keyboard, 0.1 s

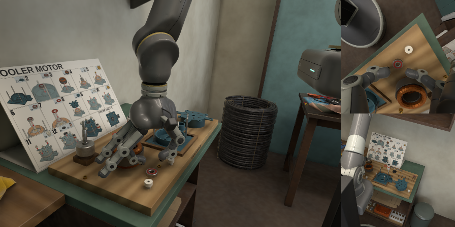R -29 311 499, 0 100 0, -91 0 -41, 34, tips 0 -30 158, 30 125 157, 0 27 160, -30 125 157. Camera 379, 2 34 94, 100 -6 0

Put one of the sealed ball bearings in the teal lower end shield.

> a1 f5 w1 x1
